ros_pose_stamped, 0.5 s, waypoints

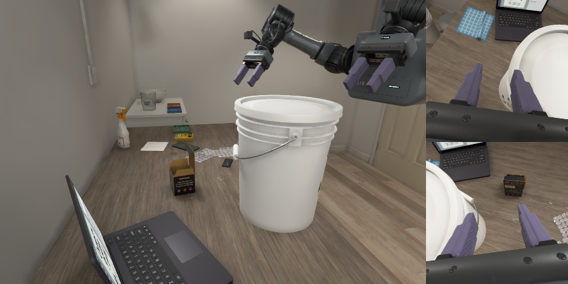R 608 -150 399, 65 15 -74, 22 -98 0, 62. L 554 258 428, 68 3 -73, 6 -100 1, 44. Base. Camera 1086 634 489, -39 -86 -33, -91 41 0
right_pose: {position: {x: 0.6082, y: -0.1503, z: 0.3991}, orientation: {x: -0.928, y: -0.103, z: -0.356, w: 0.039}}
right_gripper: {position: 0.0619}
left_pose: {position: {x: 0.5542, y: 0.2576, z: 0.4281}, orientation: {x: -0.931, y: -0.027, z: -0.364, w: 0.007}}
left_gripper: {position: 0.0439}
base: {forward: 0.0000, left: 0.0000, turn_left: 0.000}

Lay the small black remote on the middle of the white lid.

right_pose: {position: {x: 0.6010, y: -0.2288, z: 0.3172}, orientation: {x: -0.912, y: -0.217, z: -0.339, w: 0.079}}
left_pose: {position: {x: 0.5209, y: 0.2945, z: 0.4346}, orientation: {x: -0.931, y: -0.029, z: -0.363, w: 0.009}}
base: {forward: 0.0000, left: -0.0002, turn_left: 0.000}
